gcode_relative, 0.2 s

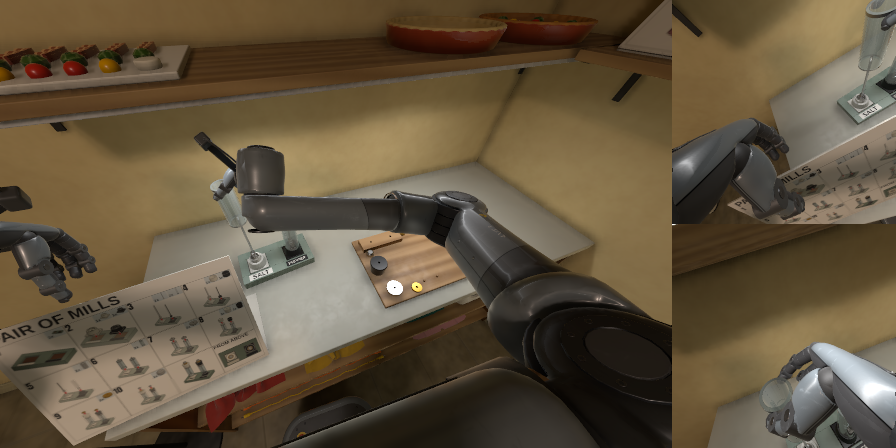R 607 111 349, 27 72 -64, 89 -44 -12, 26, tips 16 15 124, 26 71 125, 6 45 63, -13 42 57. L 434 356 336, -34 -9 -94, -90 -26 35, 59, tips 17 -9 124, 27 -85 125, 6 -85 125, -16 -85 121. Base. Head -16 47. Camera 127 -21 679, 66 -19 -73, -28 -96 0

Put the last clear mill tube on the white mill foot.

T1 G91 G1 X-0.3 Y-0.1 Z-36.3 A0.0 B0.0 C0.0 S11.1
T2 G91 G1 X0.0 Y0.0 Z0.0 A0.0 B0.0 C0.0 S59.8
